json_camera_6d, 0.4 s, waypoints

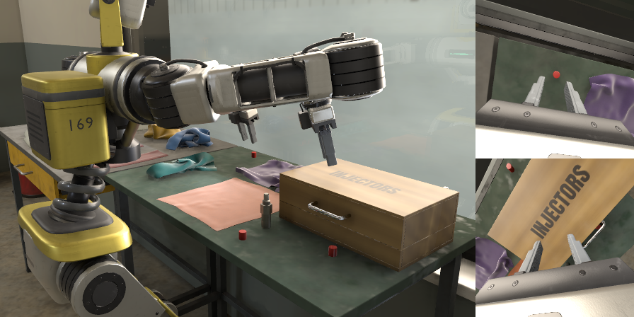R 204 -5 1010, 26 93 26, -3 28 -96, 50. L 40 -72 1583, 25 85 46, 62 22 -75, 40. Base. Camera 1207, -1 -96 -28
{"right": {"position": [0.204, -0.005, 1.010], "rotation": [0.964, -0.246, -0.101, -0.029, 0.280, -0.959], "gripper": 0.050}, "left": {"position": [0.040, -0.072, 1.583], "rotation": [0.745, -0.472, 0.471, 0.617, 0.221, -0.755], "gripper": 0.040}, "base": [0.000, 0.000, 0.000]}

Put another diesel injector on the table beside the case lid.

{"right": {"position": [0.294, -0.008, 1.012], "rotation": [0.960, -0.259, -0.109, -0.032, 0.283, -0.959], "gripper": 0.050}, "left": {"position": [0.040, -0.072, 1.583], "rotation": [0.746, -0.471, 0.471, 0.617, 0.222, -0.755], "gripper": 0.040}, "base": [0.000, 0.000, 0.000]}
